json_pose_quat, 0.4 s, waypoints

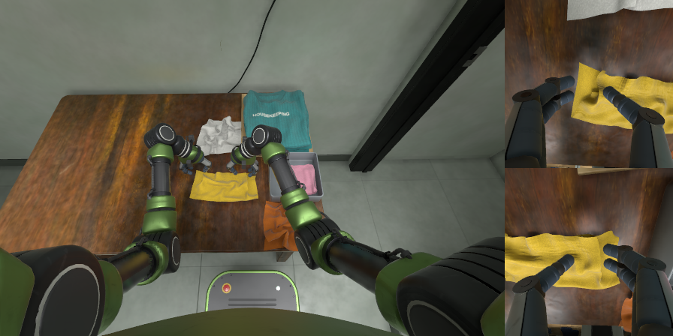R 540 38 57, 0 5 -100, 4 -100 -5, 40, tips 0 -29 146, 12 28 146, -12 28 147. L 551 219 57, 5 1 -100, 1 -100 -1, 39, tips 0 29 145, 12 -28 147, -12 -28 147. Base. Head 0 60. Camera 100 1 859, 50 0 -87, 0 -100 0
{"right": {"position": [0.540, 0.038, 0.057], "rotation": [0.026, -0.999, -0.020, 0.002], "gripper": 0.040, "thumb": [0.000, -0.029, 0.146], "index": [0.012, 0.028, 0.146], "middle": [-0.012, 0.028, 0.147]}, "left": {"position": [0.551, 0.219, 0.057], "rotation": [0.004, -1.000, -0.005, -0.024], "gripper": 0.039, "thumb": [0.000, 0.029, 0.145], "index": [0.012, -0.028, 0.147], "middle": [-0.012, -0.028, 0.147]}, "base": [0.000, 0.000, 0.000], "head": [-0.001, 1.049]}

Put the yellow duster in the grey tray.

{"right": {"position": [0.559, 0.071, 0.067], "rotation": [-0.009, -0.998, 0.000, 0.058], "gripper": 0.041, "thumb": [0.000, -0.030, 0.145]}, "left": {"position": [0.458, 0.130, 0.050], "rotation": [0.030, -0.997, 0.001, -0.075], "gripper": 0.040, "index": [0.012, -0.029, 0.146], "middle": [-0.012, -0.028, 0.146]}, "head": [0.002, 1.049]}
